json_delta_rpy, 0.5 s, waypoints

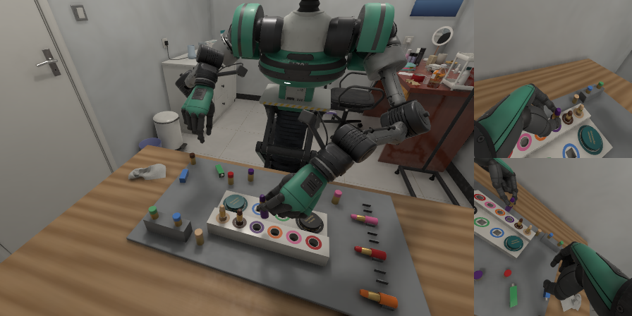R 428 -219 972, 0 0 -100, 100 1 0, 18, tips 15 24 124, 15 70 125, 6 43 75, -10 40 66, -21 39 59. L 589 2 922, -12 -63 -77, -99 16 2, 4, tips 15 -34 124, 16 -59 126, 7 -45 63, -10 -42 56, -22 -41 51. Base. Camera 928 51 1292, -77 -26 -59, -32 95 0

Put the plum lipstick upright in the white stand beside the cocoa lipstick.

{"right": {"position": {"x": -0.2, "y": -0.1, "z": 0.2}, "grip": 0.19, "thumb": {"thumb_x": 0.1, "thumb_y": -0.3, "thumb_z": 0.1}, "index": {"index_x": -0.1, "index_y": 0.1, "index_z": 0.0}, "middle": {"middle_x": 0.0, "middle_y": 0.0, "middle_z": 0.1}, "ring": {"ring_x": -0.1, "ring_y": 0.1, "ring_z": 0.2}, "little": {"little_x": 0.2, "little_y": -0.1, "little_z": -0.1}}, "left": {"position": {"x": 4.0, "y": -8.2, "z": -34.5}, "rotation": {"roll": -10.4, "pitch": 0.4, "yaw": -0.6}, "grip": 0.00, "thumb": {"thumb_x": 2.0, "thumb_y": -11.0, "thumb_z": -4.0}, "index": {"index_x": 1.6, "index_y": 11.2, "index_z": -3.6}, "middle": {"middle_x": 0.0, "middle_y": 0.0, "middle_z": -0.1}, "ring": {"ring_x": -0.2, "ring_y": -0.2, "ring_z": -0.3}, "little": {"little_x": 0.7, "little_y": 0.8, "little_z": 0.6}}, "base": {"forward": 0.0, "left": 0.1, "turn_left": 0.0}}
